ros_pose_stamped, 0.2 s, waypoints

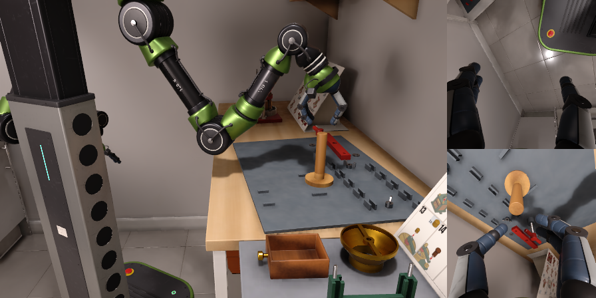R 221 -696 1075, 26 1 -97, -3 100 0, 46, tips 0 -32 145, 12 31 146, -12 31 146. L 190 220 747, 30 0 -95, -95 0 -30, 126, tips 0 75 145, 12 -74 147, -12 -74 147. Base. Camera -684 -927 1339, 80 49 -36, 51 -86 -4
right_pose: {position: {x: 0.2209, y: -0.6959, z: 1.0745}, orientation: {x: -0.017, y: 0.991, z: 0.004, w: 0.131}}
right_gripper: {position: 0.0456}
right_thumb: {thumb_x: 0.0000, thumb_y: -0.0320, thumb_z: 0.1452}
right_index: {index_x: 0.0115, index_y: 0.0305, index_z: 0.1463}
right_middle: {middle_x: -0.0115, middle_y: 0.0309, middle_z: 0.1464}
left_pose: {position: {x: 0.1904, y: 0.2199, z: 0.7468}, orientation: {x: -0.698, y: 0.700, z: -0.106, w: 0.108}}
left_gripper: {position: 0.1261}
left_thumb: {thumb_x: 0.0000, thumb_y: 0.0751, thumb_z: 0.1454}
left_index: {index_x: 0.0115, index_y: -0.0740, index_z: 0.1466}
left_middle: {middle_x: -0.0115, middle_y: -0.0740, middle_z: 0.1466}
base: {forward: 0.0000, left: 0.0000, turn_left: 0.000}

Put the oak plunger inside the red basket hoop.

right_pose: {position: {x: 0.2075, y: -0.7050, z: 1.0755}, orientation: {x: -0.013, y: 0.991, z: 0.000, w: 0.132}}
right_gripper: {position: 0.0463}
right_thumb: {thumb_x: 0.0000, thumb_y: -0.0322, thumb_z: 0.1453}
right_index: {index_x: 0.0115, index_y: 0.0309, index_z: 0.1464}
right_middle: {middle_x: -0.0115, middle_y: 0.0313, middle_z: 0.1470}
left_pose: {position: {x: 0.1905, y: 0.2201, z: 0.7467}, orientation: {x: -0.698, y: 0.700, z: -0.106, w: 0.107}}
left_index: {index_x: 0.0115, index_y: -0.0741, index_z: 0.1465}
left_middle: {middle_x: -0.0115, middle_y: -0.0741, middle_z: 0.1465}
base: {forward: -0.0001, left: 0.0000, turn_left: 0.000}
